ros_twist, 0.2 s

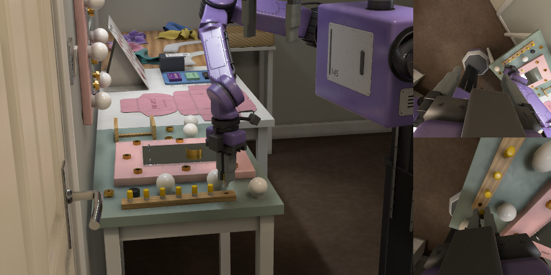R 419 -75 60, 0 0 -100, 43 -90 0, 13. L 420 181 453, 0 0 -100, 46 -89 0, 94. Base. Camera 968 1364 662, -31 -90 -31, -94 33 -2

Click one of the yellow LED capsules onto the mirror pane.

right_twist: {linear: {x: -0.091, y: -0.165, z: 0.063}, angular: {x: 0.00, y: 0.00, z: 0.00}}
right_gripper: {position: 0.000}
left_twist: {linear: {x: 0.000, y: 0.000, z: 0.000}, angular: {x: 0.00, y: 0.00, z: 0.00}}
left_gripper: {position: 0.094}
cmd_vel: {linear: {x: 0.000, y: 0.000}, angular: {z: 0.00}}
